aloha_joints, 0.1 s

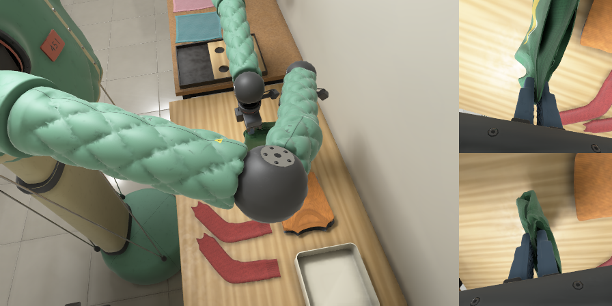R joints 84 25 -111 96 85 -65 -116, 742 -1 246, -5 6 -100, 14 -99 -7, 7. L joints 68 27 -95 112 64 -89 95, 607 -20 247, 2 8 -100, 13 -99 -8, 6. Torso joints 930. Base. Camera 533 -663 1073, -1 56 -83, 99 -9 -6
[1.179, 0.474, -1.650, 1.956, 1.113, -1.547, 1.653, 0.05, 1.475, 0.444, -1.936, 1.677, 1.489, -1.129, -2.025, 0.06, 0.930, 0.000, 0.000, 0.000]

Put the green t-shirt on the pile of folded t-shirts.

[1.185, 0.453, -1.642, 1.908, 1.121, -1.544, 1.616, 0.05, 1.468, 0.448, -1.924, 1.636, 1.500, -1.127, -2.067, 0.04, 0.930, 0.000, 0.000, 0.000]
